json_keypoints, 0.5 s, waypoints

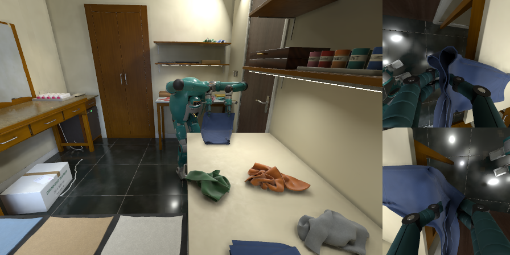R 436 -18 901, 29 -11 -95, -89 34 -31, 0, tips 0 -8 143, 12 9 146, -12 9 146. L 508 145 897, 28 -12 -95, 86 -40 30, 0, tips 0 7 143, 12 -9 145, -12 -9 145. Base. Camera 1688 -820 1347, -83 42 -36, 44 90 1
{"right": {"points": [401.5, -4.6, 1014.7, 445.2, -21.8, 903.8, 427.5, -14.9, 897.6], "thumb": [0.0, -8.0, 143.4], "index": [11.5, 9.2, 145.6], "middle": [-11.5, 9.0, 145.5]}, "left": {"points": [474.3, 159.3, 1011.6, 516.3, 140.5, 900.4, 499.0, 148.5, 894.3], "thumb": [0.0, 7.4, 142.8], "index": [11.5, -9.1, 145.2], "middle": [-11.5, -9.0, 144.8]}, "base": [0.0, 0.0, 0.000]}

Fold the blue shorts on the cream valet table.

{"right": {"points": [413.0, -8.2, 1025.7, 449.7, -23.7, 912.0, 431.7, -16.7, 907.0], "thumb": [0.0, 1.0, 139.3], "index": [11.5, 1.2, 142.4], "middle": [-11.5, 0.9, 142.4]}, "left": {"points": [485.2, 154.1, 1022.3, 521.3, 138.3, 908.5, 503.8, 146.4, 903.6], "thumb": [0.0, -13.7, 130.1], "index": [11.5, 9.1, 135.8], "middle": [-11.5, 9.3, 135.9]}, "base": [-0.1, -0.1, 0.000]}
